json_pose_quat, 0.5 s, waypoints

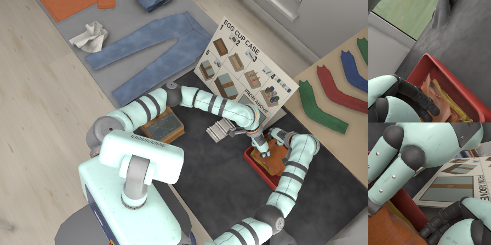R 659 -37 51, 13 4 -99, -3 100 4, 17, tips 12 25 104, 18 54 105, 3 54 105. L 578 -38 51, 14 -4 -99, -6 100 -5, 19, tips 13 -23 104, 18 -55 105, 3 -55 105. Base. Camera 87 -229 1228, 24 36 -90, 82 -57 0
{"right": {"position": [0.659, -0.037, 0.051], "rotation": [0.067, -0.012, 0.997, 0.019], "gripper": 0.017, "thumb": [0.012, 0.025, 0.104], "index": [0.018, 0.054, 0.105], "middle": [0.003, 0.054, 0.105]}, "left": {"position": [0.578, -0.038, 0.051], "rotation": [0.071, -0.030, 0.997, -0.021], "gripper": 0.019, "thumb": [0.013, -0.023, 0.104], "index": [0.018, -0.055, 0.105], "middle": [0.003, -0.055, 0.105]}, "base": [0.000, 0.000, 0.000]}

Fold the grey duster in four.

{"right": {"position": [0.659, -0.036, 0.078], "gripper": 0.024, "thumb": [0.012, 0.021, 0.104], "index": [0.018, 0.058, 0.105], "middle": [0.003, 0.058, 0.105]}, "left": {"position": [0.578, -0.038, 0.078], "gripper": 0.024, "thumb": [0.013, -0.022, 0.104], "index": [0.018, -0.057, 0.105], "middle": [0.003, -0.058, 0.105]}}
